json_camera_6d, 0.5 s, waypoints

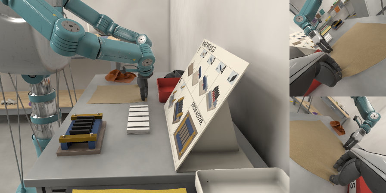R -6 -2 1092, 4 94 34, 3 -34 94, 22, tips 15 26 125, 21 63 126, 4 63 125. L -7 -60 1263, 3 94 34, -5 -34 94, 0, tips 16 -46 119, 21 -58 123, 5 -59 122. Base. Camera 383, -3 -94 -34
{"right": {"position": [-0.006, -0.002, 1.092], "rotation": [-0.999, 0.024, 0.038, 0.028, -0.341, 0.940], "gripper": 0.022, "thumb": [0.015, 0.026, 0.125], "index": [0.021, 0.063, 0.126], "middle": [0.004, 0.063, 0.125]}, "left": {"position": [-0.007, -0.060, 1.263], "rotation": [-0.998, 0.048, -0.033, -0.047, -0.336, 0.941], "gripper": 0.000, "thumb": [0.016, -0.046, 0.119], "index": [0.021, -0.058, 0.123], "middle": [0.005, -0.059, 0.122]}, "base": [0.000, 0.000, 0.000]}

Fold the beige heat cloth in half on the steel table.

{"right": {"position": [-0.007, -0.001, 1.100], "rotation": [-0.999, 0.022, 0.036, 0.026, -0.340, 0.940], "gripper": 0.002, "thumb": [0.015, 0.037, 0.125], "index": [0.021, 0.050, 0.126], "middle": [0.004, 0.053, 0.125]}, "left": {"position": [-0.006, -0.056, 1.257], "rotation": [-0.998, 0.047, -0.032, -0.046, -0.337, 0.940], "gripper": 0.000, "thumb": [0.018, -0.062, 0.112], "index": [0.020, -0.042, 0.117], "middle": [0.005, -0.052, 0.121]}, "base": [0.000, 0.000, 0.000]}
